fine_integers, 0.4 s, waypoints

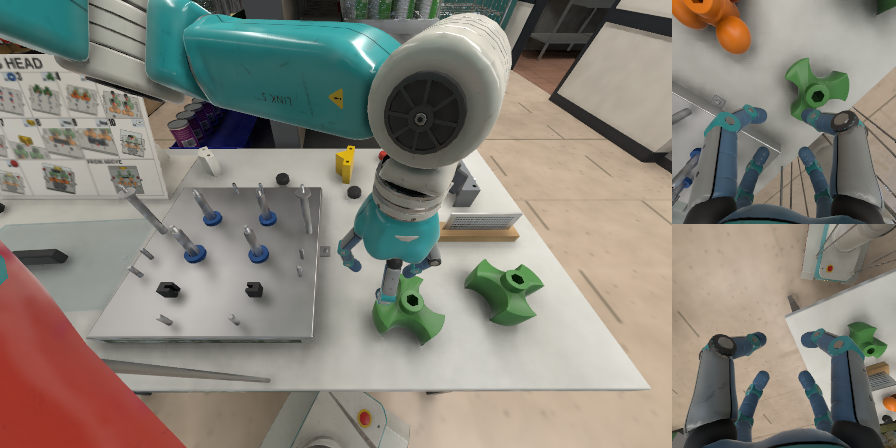R 381 -340 1015, -1 0 -100, 62 79 0, 54, tips 0 -34 123, 33 0 123, 0 34 123, -34 0 123. L 302 59 945, 0 0 -100, 38 -93 0, 54, tips 0 34 123, 33 0 123, 0 -34 123, -34 0 123. Base. Head 30 50. Camera 143 38 1212, 56 32 -77, 50 -87 0
38125,-33962,101454,-10256,-29617,-33,5435,0,-3407,12290,3341,0,12314,0,3369,12333,-3376,0,12323,30153,5899,94462,-30808,-6040,1,5406,0,3370,12312,3332,0,12346,0,-3376,12339,-3367,0,12311,0,0,0,5253,8723

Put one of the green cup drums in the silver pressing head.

38125,-33945,101454,-10253,-29613,-39,5410,0,-3408,12286,3366,0,12307,0,3378,12256,-3332,0,12315,30799,460,91636,-30882,-6052,-92,5354,0,3341,12308,3336,0,12340,0,-3388,12333,-3413,0,12305,-90,1,4,5223,8723
